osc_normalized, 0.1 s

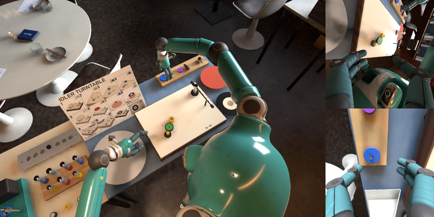R 576 -404 104, -2 0 -100, -91 41 2, 79, tips 0 -49 146, 12 47 147, -12 48 147. L 390 64 247, -13 -75 -65, -11 -64 76, 58, tips 0 39 146, 12 -37 147, -12 -37 147. Base. Camera 115 251 1063, 30 -40 -87, -84 -54 -4

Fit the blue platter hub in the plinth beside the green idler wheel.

[0.032, -0.045, -0.018, -0.003, 0.008, -0.020, -0.27, 0.000, 0.000, 0.000, 0.000, 0.000, 0.000, 0.000, 0.000, 0.000, 0.000, 0.000, 0.000, 0.000, 0.000, 0.000, 0.07, 0.000, 0.000, 0.000, 0.000, 0.000, 0.000, 0.000, 0.000, 0.000, 0.000, 0.000, 0.000]
